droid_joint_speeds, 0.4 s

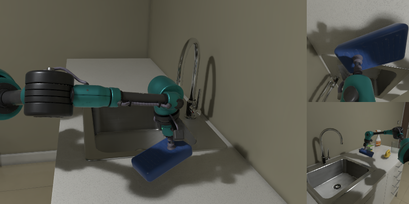R joints 48 113 -47 72 -62 67 86, 310 -621 1016, 21 -9 -97, -83 50 -23, 0. Torso joints 427. Camera -330 -916 1444, 80 45 -38, 51 -86 6

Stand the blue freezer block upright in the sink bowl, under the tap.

[0.57, 0.17, -0.41, 0.46, 0.09, -0.52, -0.35, 1.00, 0.000]
